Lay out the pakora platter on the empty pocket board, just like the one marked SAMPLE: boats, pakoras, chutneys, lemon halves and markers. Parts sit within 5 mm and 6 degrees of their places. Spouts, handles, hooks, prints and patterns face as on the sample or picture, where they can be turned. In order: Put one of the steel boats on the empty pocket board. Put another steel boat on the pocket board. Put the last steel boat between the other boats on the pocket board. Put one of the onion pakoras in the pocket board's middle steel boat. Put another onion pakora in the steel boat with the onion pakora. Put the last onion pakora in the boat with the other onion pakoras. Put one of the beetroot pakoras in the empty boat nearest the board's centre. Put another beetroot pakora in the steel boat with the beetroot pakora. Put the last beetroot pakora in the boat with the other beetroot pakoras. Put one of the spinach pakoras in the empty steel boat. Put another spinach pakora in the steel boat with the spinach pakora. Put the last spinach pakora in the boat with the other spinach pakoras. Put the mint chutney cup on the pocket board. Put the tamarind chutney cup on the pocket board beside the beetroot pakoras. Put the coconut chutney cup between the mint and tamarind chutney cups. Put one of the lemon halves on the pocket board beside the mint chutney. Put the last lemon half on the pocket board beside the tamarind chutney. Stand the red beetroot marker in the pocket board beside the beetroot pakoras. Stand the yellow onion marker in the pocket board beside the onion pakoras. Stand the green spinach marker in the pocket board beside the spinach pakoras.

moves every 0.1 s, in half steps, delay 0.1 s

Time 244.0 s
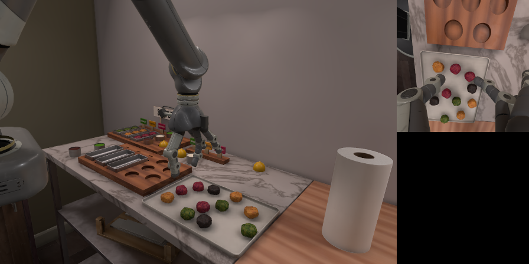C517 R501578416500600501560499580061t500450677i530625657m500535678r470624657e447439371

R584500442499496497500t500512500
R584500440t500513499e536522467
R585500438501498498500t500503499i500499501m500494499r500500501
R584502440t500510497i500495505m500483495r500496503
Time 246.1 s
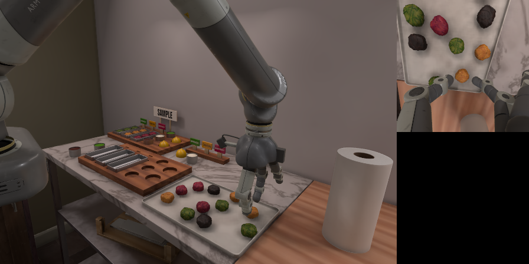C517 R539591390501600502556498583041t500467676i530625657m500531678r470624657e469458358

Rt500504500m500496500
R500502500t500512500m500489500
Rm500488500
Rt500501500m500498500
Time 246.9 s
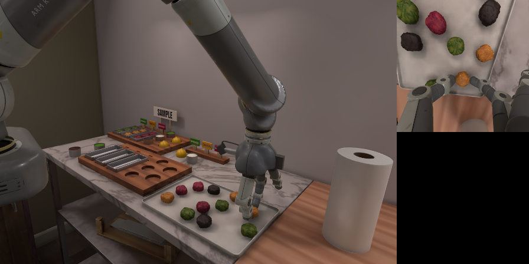C517 R539593390502600502556497583029t500472676i530621661m500525677r470620661e470458358

R500476500i500492506r500492506
R494452504i500492506r500492506
R471440521500498500500i500492505r500492505
R446442542i500492505m500489497r500492505
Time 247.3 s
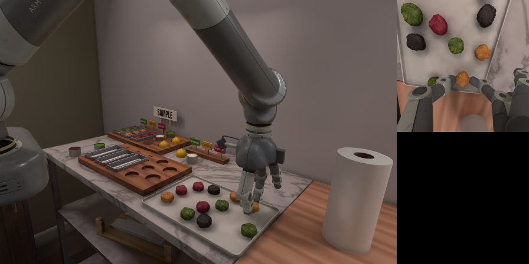C517 R538588390502600502556497583028t500473675i530613667m500524678r470612667e467455358

R427462558i500492505r500493504e453458517
R418484565i500492505r500493504
R416498565
R415500567502498501500r500495503
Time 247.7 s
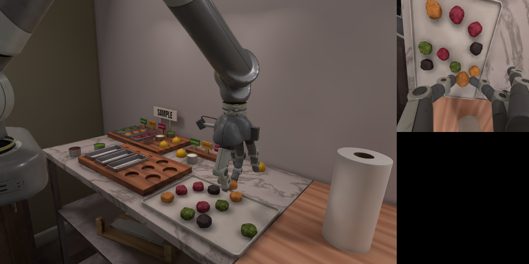C517 R521579403502600502555497584028t500473676i530602674m500524678r470602673e455444364

R415500568
R415500568499498502500
R415500568499498502500
R415500567
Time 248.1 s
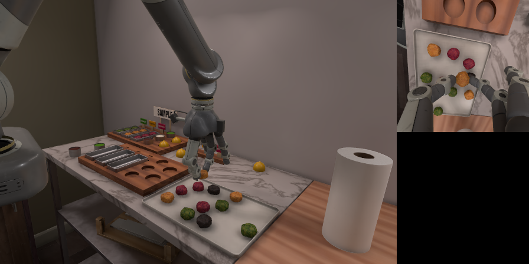C517 R505579416502600502554497584028t500473676i530600675m500524678r470599675e449441370

R415498567
R415500567500498500500
R415500568
R415500567501498503500
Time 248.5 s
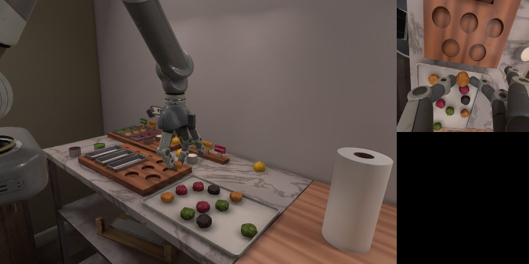C517 R486579431502600502553497585028t500473676i530600675m500524678r470598675e442437377

R415500567
R413500566e484498530
R413500568500498500500e486500533
R415500567
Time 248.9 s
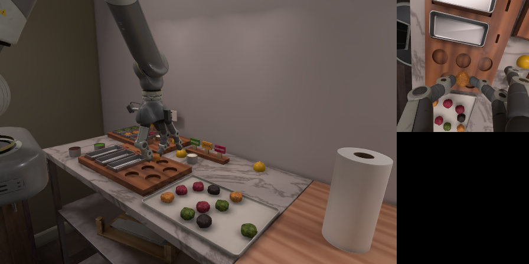C517 R464579448502600502552497585028t500473676i530600675m500524678r470598675e436436387

R417500567
R415500567502498501500
R415502567
R421506562
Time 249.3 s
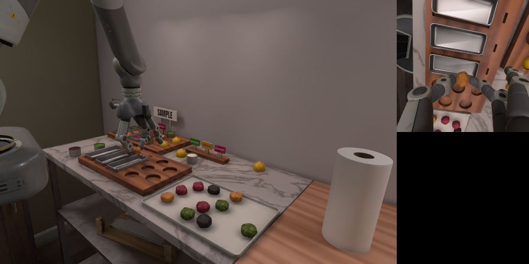C517 R448579461502600502551497586028t500473676i530600675m500524678r470598675e433437394

R442514547
R464520527
R484514513
hold
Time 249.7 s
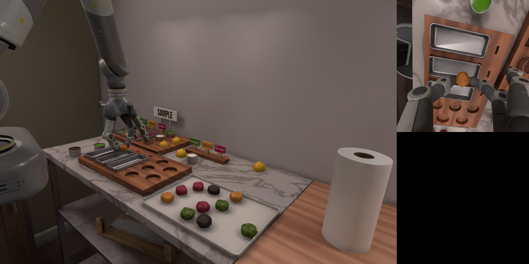C517 R434583472502600502551497586028t500473676i530600675m500524678r470598675e430440404

hold
hold
hold
R501514498
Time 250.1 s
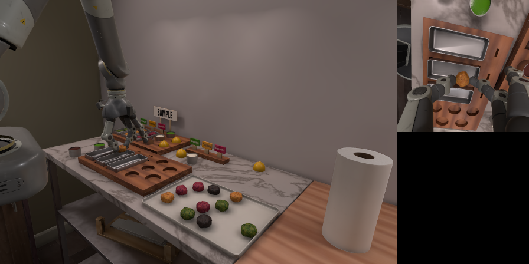C517 R434583472502600503551497586028t500473676i530600675m500524678r470598675e430440403

R500528496
R500534496
R501530498
R500518500
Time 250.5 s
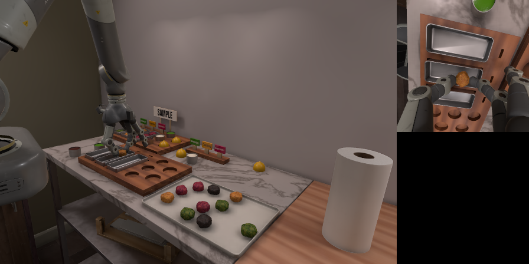C517 R434588471502600502551497586028t500473676i530600675m500524678r470598675e432442406

Rt500506499m500492498
Rt500502499m500497499
Rt500499500m500501500
R502498501t500498500m500502500
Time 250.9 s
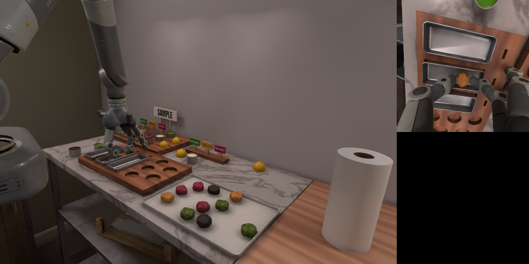C517 R434590471502600503551497586029t500473676i530600675m500525678r470598675e432443408

Rt500497500m500503500
R501498498506500496500
R499498497514500492500
R497496497522498487500i500512493m500501500r500513492
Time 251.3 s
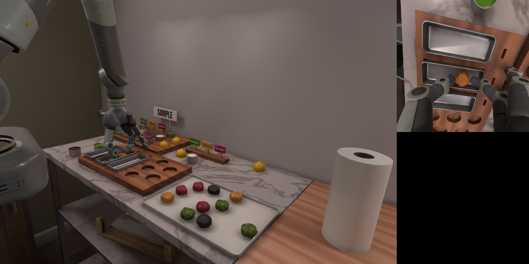C517 R434590472503600504551495586034t500470676i530600675m500528678r470598675e431443407

R501494498525500484500t500499500i500515491r500519488
R498496499520500486500i500513491m500501500r500519487
R499496502514500490500i500509493r500513490
R505498508508500496500i500506495r500509493
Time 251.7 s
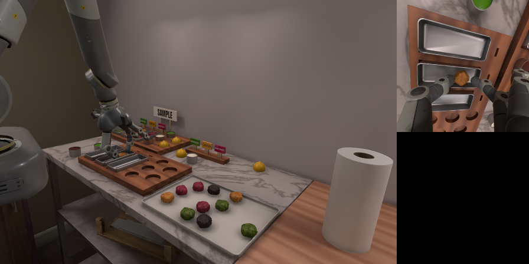C517 R434589471513597520549476584036t500469676i530613667m500529678r470615665e420438405

R510498514r500506495
R512500519i500507494
R511500517i500504497
R507500509i500505496r500501499
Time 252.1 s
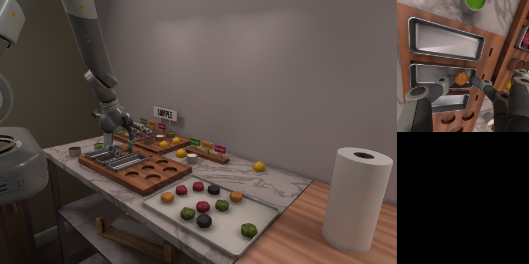C517 R436588474514596524549472583035t500469676i530615665m500528677r470624658e419438406

Ri500505496m500503501
Ri500505496
R498500499i500505496
Ri500505495
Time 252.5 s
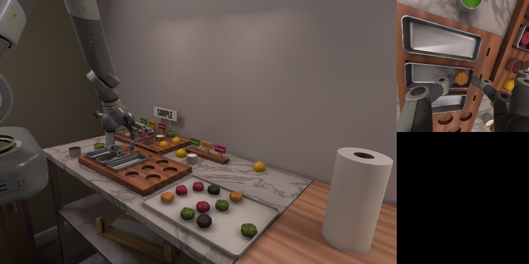C517 R437589476514596524549472583037t500469676i530620661m500529678r470625657e420438407

R498496499
R499490497
R499472497
R504454495500498500500t500498500m500502500
